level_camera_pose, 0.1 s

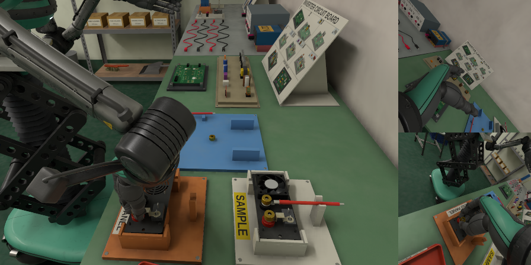R -108 342 296, 0 100 0, -49 0 87, 5, tips 15 37 124, 25 58 126, 6 57 125, -10 43 56, -22 42 51. L -114 131 941, 64 21 -74, -73 -13 -67, 96, tips 15 12 123, 21 -106 124, 4 -106 125, -13 -107 122, -28 -104 102. Camera 399, -1 56 83, 100 3 0
R473586324500600500451500587005t500500500i500500500m500500500r500500500l500500500 L472533485564521426427487433096t500500500i500500500m500500500r500500500l500500500

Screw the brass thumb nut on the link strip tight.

R473585324501600500466500594000t502522491i496488495m500490495l501500500 L471533485
